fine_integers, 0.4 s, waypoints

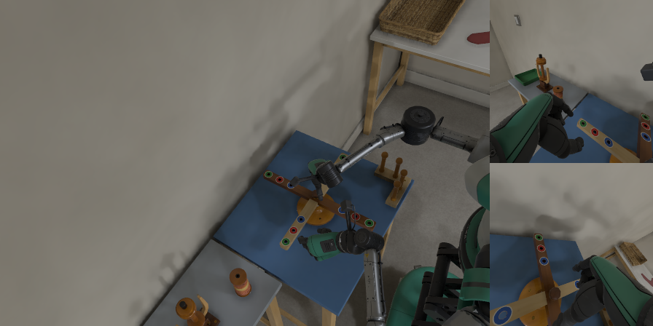R 597 -65 184, 0 0 -100, 58 -82 0, 70, tips 15 -13 123, 16 101 125, 6 43 78, -10 40 67, -22 39 59. L 534 146 233, 45 -45 -77, -71 -71 0, 28, tips 16 -17 125, 16 -77 126, 7 -43 74, -10 -40 66, -21 -39 59. Base. Camera 314 674 1401, 36 -48 -80, -89 -43 -15
59669,-6538,18392,-29922,-9537,-9,6965,1488,-1253,12289,1562,10129,12515,633,4295,7776,-995,3989,6652,-2168,3894,5947,53423,14599,23281,25223,-10417,9166,2778,1551,-1729,12453,1560,-7668,12591,651,-4347,7392,-975,-4023,6581,-2143,-3883,5942,0,0,0

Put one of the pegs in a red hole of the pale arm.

59190,-7291,18449,-29657,-9884,-210,5790,1498,-161,12387,1457,9121,12516,613,4380,7383,-999,3979,6659,-2145,3892,5947,53440,14505,23259,25225,-10416,9166,2789,1559,-1726,12454,1564,-7702,12588,571,-4358,7344,-980,-4023,6512,-2123,-3885,5949,-43,24,3
